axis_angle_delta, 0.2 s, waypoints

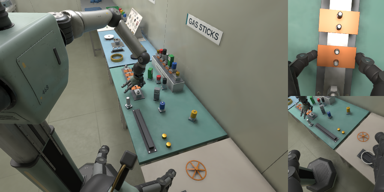R 423 -273 462, 25 77 -58, 91 -39 -13, 126, tips 0 -75 145, 23 74 147, 0 74 147, -23 74 147. L 353 517 42, -15 36 -92, 93 36 -2, 64, tips 0 43 145, 23 -94 136, 0 -39 146, -23 -87 140. Base. Camera 450 -425 798, -3 75 -67, 100 4 0

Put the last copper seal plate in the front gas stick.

right position: 0.0 0.0 0.0; rotation: 0.95 -0.32 -0.02 0.1
left position: 0.0 0.1 0.0; rotation: -0.33 -0.89 0.31 0.1; gripper: 4.9; thumb: 0.0 -0.5 -0.1; index: 0.0 0.0 0.0; middle: 0.0 0.7 -0.1; ring: 0.0 -0.1 0.0
base: 0.0 0.0 0.0
